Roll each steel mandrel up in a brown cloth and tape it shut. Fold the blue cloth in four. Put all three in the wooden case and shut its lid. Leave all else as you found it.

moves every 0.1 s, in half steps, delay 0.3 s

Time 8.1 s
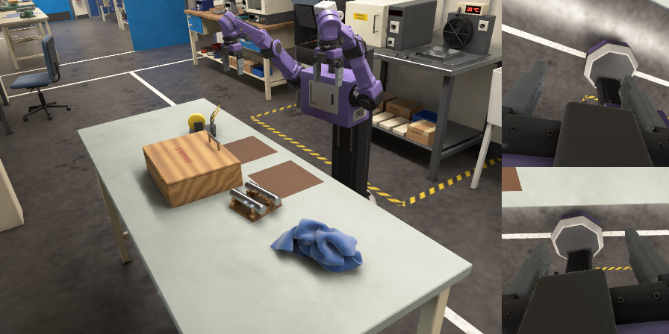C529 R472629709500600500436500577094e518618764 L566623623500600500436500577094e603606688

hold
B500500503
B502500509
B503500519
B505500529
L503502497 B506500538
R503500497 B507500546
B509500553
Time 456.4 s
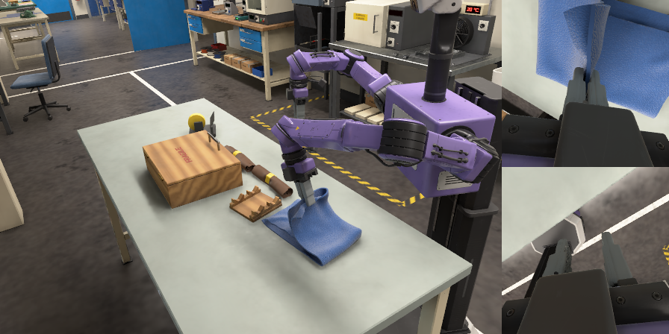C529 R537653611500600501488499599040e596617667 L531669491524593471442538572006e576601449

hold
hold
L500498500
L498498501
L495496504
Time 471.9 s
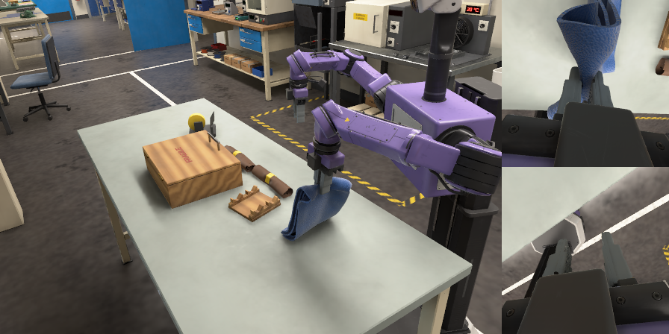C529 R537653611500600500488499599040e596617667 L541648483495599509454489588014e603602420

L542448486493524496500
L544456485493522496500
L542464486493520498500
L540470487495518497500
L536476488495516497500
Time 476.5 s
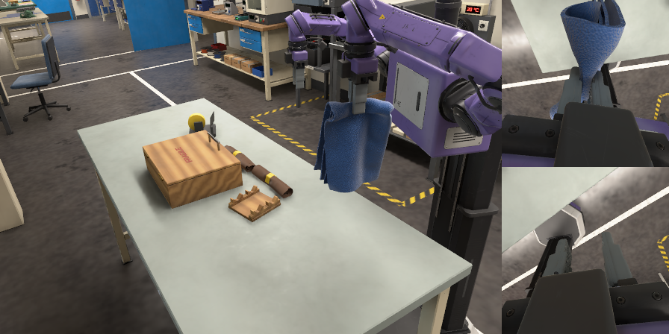C529 R537619611500600500488499599040e596583667 L559594477500600500483500599014e614563419

B500500479
R501500504 B500500470
L499498504 B500500462
B500500454
R502500501 B500500446
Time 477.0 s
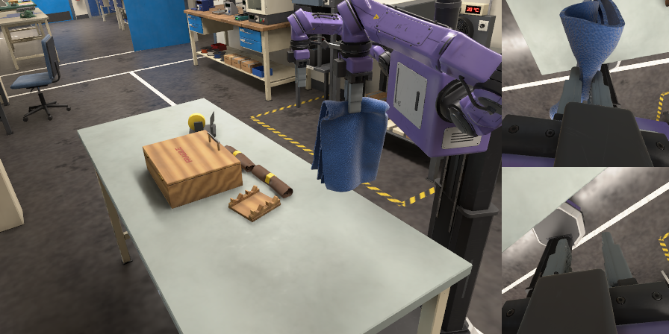C529 R541619617500600501494499600040e604583670 L556594482500600500489500599014e607563420

L501500502500502500500 B500500440
R502500501 B500500434
B500500429
B500500425
L501498502 B500500422
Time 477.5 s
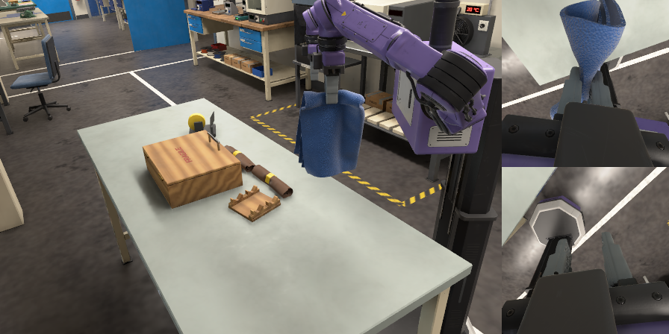C529 R559619637500600501515499599040e631583676 L545594502500600500510500600014e583562431

L500498500500502500500 B500500419
B500500418
B500500417
B500500418
B500500420
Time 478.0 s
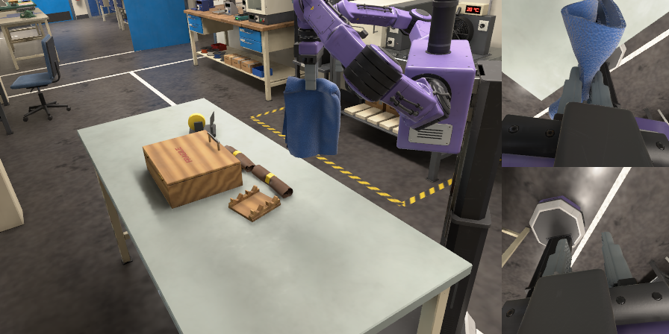C529 R591619658500600501543500590040e671583673 L538594533500600500539500592014e553562454

B500500423
B500500426
B500500431
B500500436
B500500443
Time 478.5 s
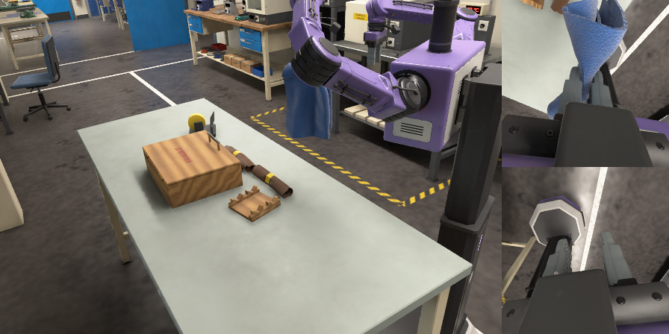C529 R628619668500600501568500574040e709583660 L540594564500600499564500577014e532562484

B500500450
B500500457
B500500465
R498498499 L499500498 B500500474
B500500483
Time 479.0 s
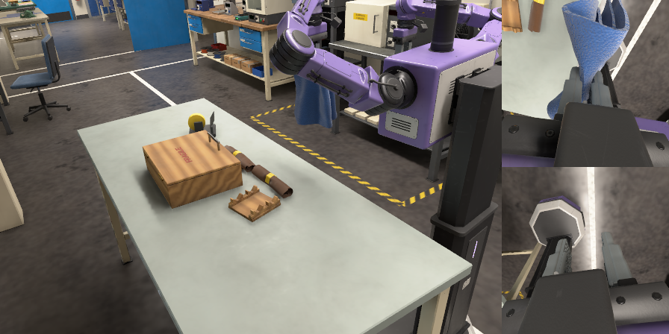C529 R654619669500600501581500558040e732583644 L547594585500600500579500562014e522562509

R496500499 L499500496 B500500492
B504500498
B513500500
B525500501
B537500501
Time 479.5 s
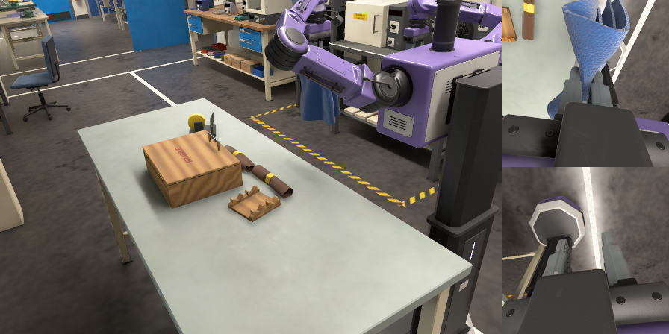C529 R661619668500600501585500553040e737583639 L550594591500600500582500557014e520562516

B547500501
B555500501
B561500501
B565500501
R500498500 B565500501
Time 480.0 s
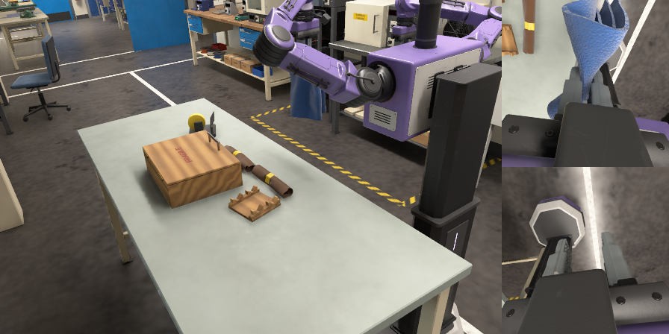C529 R649619686500600501585499553040e726583657 L538594608500600500582500557014e509562534

B563500501
B559500501
L501498498 B553500501
B545500501
B534500500
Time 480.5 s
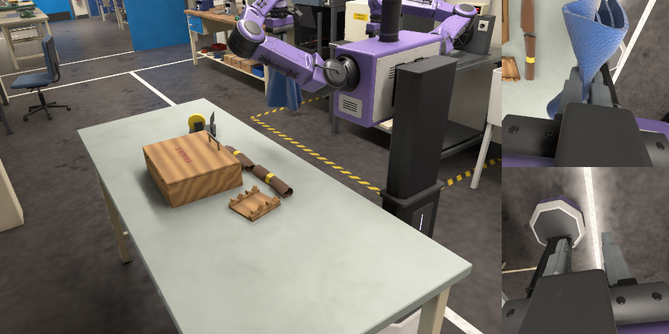C529 R630619716500600500584499554040e707583686 L519594638500600499582500557014e491562562

B523500500
B511500500
B503500503
B501500508
B504500516
